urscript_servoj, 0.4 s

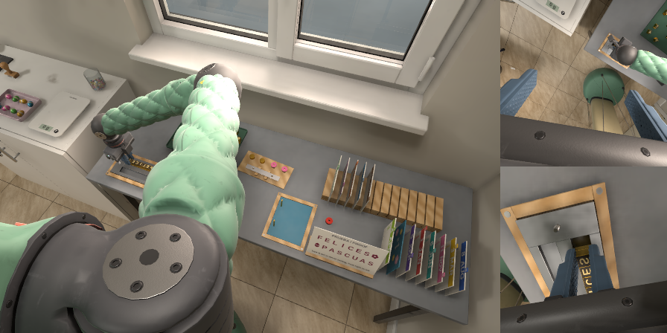R joints 69 0 -116 76 74 -61 13, 653 228 795, 0 0 -100, 95 -31 0, 15. L joints 114 69 -100 112 102 -98 44, 678 425 1416, 0 0 -100, 0 -100 0, 110. Torso joints 915. Base. Camera 46 -337 1783, 51 7 -85, 7 -100 -4
servoj([1.2127, -0.0086, -2.0252, 1.3192, 1.2896, -1.0608, 0.2300]) # right
rq_move(220) # right
servoj([1.9960, 1.1995, -1.7515, 1.9631, 1.7872, -1.7096, 0.7648]) # left
rq_move(0) # left
set_torso([0.915])
set_base([0.000, 0.000, 0.0000])

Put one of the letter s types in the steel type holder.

servoj([1.2083, -0.0088, -2.0255, 1.3144, 1.2887, -1.0595, 0.2267]) # right
rq_move(185) # right
servoj([1.9957, 1.1991, -1.7516, 1.9621, 1.7872, -1.7095, 0.7641]) # left
